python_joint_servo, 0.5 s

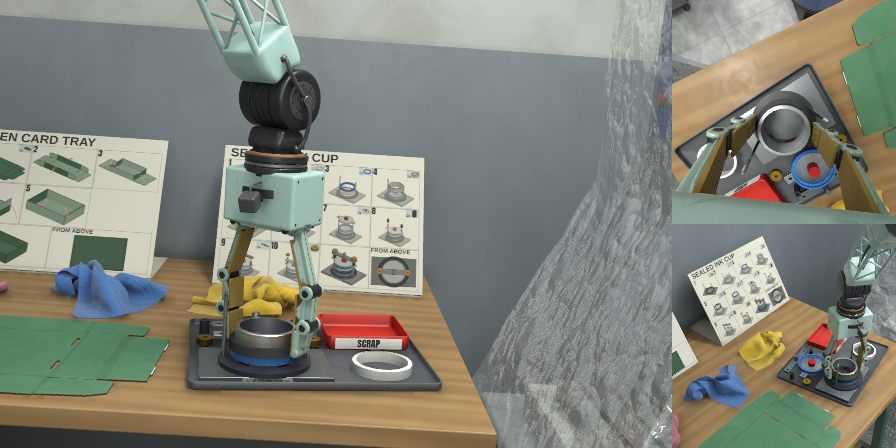R joints 41 48 97 0 35 -9, 651 -533 59, 0 0 -100, 52 85 0, 106. Torso joints 143. Camera -554 -596 451, 98 -2 -18, -1 -100 7
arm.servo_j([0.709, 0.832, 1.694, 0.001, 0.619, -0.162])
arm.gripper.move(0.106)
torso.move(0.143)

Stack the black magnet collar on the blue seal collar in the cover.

arm.servo_j([0.709, 0.818, 1.693, 0.000, 0.634, -0.161])
arm.gripper.move(0.096)
